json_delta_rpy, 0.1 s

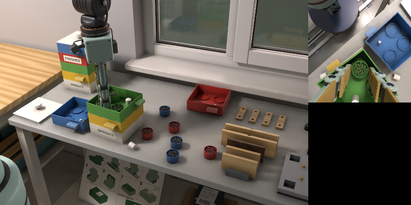R 506 -91 131, 0 -1 -100, 75 66 -1, 47. Base. Camera -321 -714 739, 76 39 -52, 44 -90 -3

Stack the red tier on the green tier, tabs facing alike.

{"arm": {"position": {"x": 3.2, "y": -2.5, "z": 15.0}, "rotation": {"roll": 0.1, "pitch": 0.1, "yaw": 0.5}}}
